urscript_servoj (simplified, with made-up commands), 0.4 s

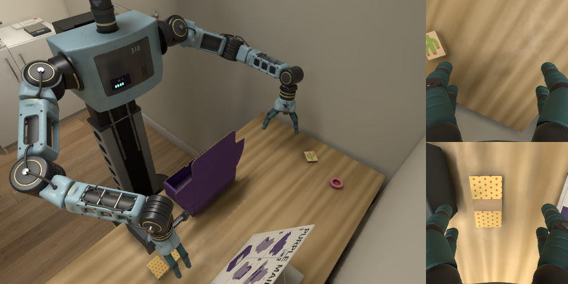R joints 59 38 -68 75 66 -85 33, 543 -241 84, 0 0 -100, 100 0 0, 112, tips 18 -66 131, 19 66 131, -19 66 131, -19 -66 131. L joints 30 60 -28 82 73 -85 37, 493 421 115, 9 -17 -98, -86 -50 1, 112, tips 19 66 131, 19 -66 131, -19 -66 131, -19 66 131. Torso joints 767. Base. Camera 864 -390 865, -49 52 -70, 73 68 0
right: servoj([1.0270, 0.6641, -1.1908, 1.3041, 1.1582, -1.4854, 0.5716])
right: rq_move(0)
right: set_thumb([0.018, -0.066, 0.131])
right: set_index([0.019, 0.066, 0.131])
right: set_middle([-0.019, 0.066, 0.131])
right: set_ring([-0.019, -0.066, 0.131])
left: servoj([0.5236, 1.0500, -0.4967, 1.4350, 1.2716, -1.4816, 0.6392])
left: rq_move(0)
left: set_thumb([0.019, 0.066, 0.131])
left: set_index([0.019, -0.066, 0.131])
left: set_middle([-0.019, -0.066, 0.131])
left: set_ring([-0.019, 0.066, 0.131])
set_torso([0.767])
set_base([0.000, 0.000, 0.0000])

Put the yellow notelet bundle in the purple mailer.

right: servoj([1.0081, 0.6613, -1.1964, 1.2961, 1.1486, -1.4621, 0.5700])
right: rq_move(62)
right: set_thumb([0.018, -0.049, 0.131])
right: set_index([0.019, 0.049, 0.131])
right: set_middle([-0.019, 0.050, 0.131])
right: set_ring([-0.019, -0.049, 0.131])
set_base([0.000, 0.000, -0.0002])
